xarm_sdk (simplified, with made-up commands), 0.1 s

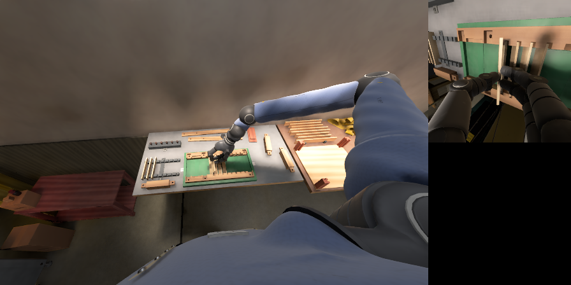R 589 -150 92, 6 44 -90, -15 -88 -44, 0, tips 0 -12 176, 15 10 178, -15 11 177. Base. Head -15 50. Camera 131 -28 836, 61 -16 -77, -26 -97 0
arm.set_servo_cartesian([589.3, -150.4, 91.7, -153.8, 0.8, -9.3])
arm.set_gripper_position(0)
arm.move_thumb(0.0, -12.1, 175.7)
arm.move_index(15.2, 10.2, 177.7)
arm.move_middle(-15.2, 10.6, 177.2)
base.move(0.0, 0.0, 0.0)
head.move(-15.1, 50.5)

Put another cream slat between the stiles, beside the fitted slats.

arm.set_servo_cartesian([577.5, -204.7, 91.5, -149.9, 1.3, -9.3])
arm.move_thumb(0.0, 10.2, 164.1)
arm.move_index(15.2, -8.1, 169.2)
arm.move_middle(-15.2, -6.5, 169.6)
